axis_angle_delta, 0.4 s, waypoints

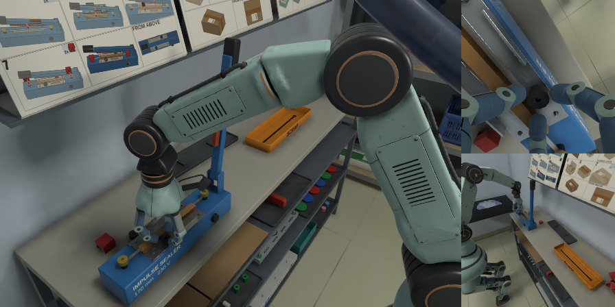R 449 163 933, 0 1 -100, -43 91 1, 27, tips 0 -22 147, 19 11 147, -19 10 146. Base. Camera 51 498 1489, 47 -68 -57, -82 -58 1

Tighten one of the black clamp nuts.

position: 0.0 0.0 0.0; rotation: 0.00 -0.01 1.00 55.2; gripper: 2.7; thumb: 0.0 0.0 0.0; index: 0.0 0.0 0.0; middle: 0.0 0.0 0.0
